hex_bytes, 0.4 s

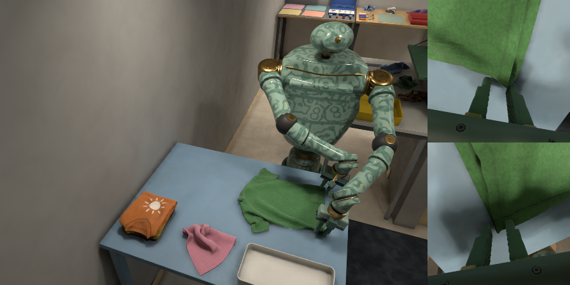R 500 1043 1038, -17 95 25, -90 -26 35, 22. L 410 1046 789, -27 96 1, 91 26 -33, 24. Base. Camera 1072, -1 60 80, 100 2 0

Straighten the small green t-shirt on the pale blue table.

7E775E7D495B8467B6CDA7B889D7CF6998E7816C88800800800
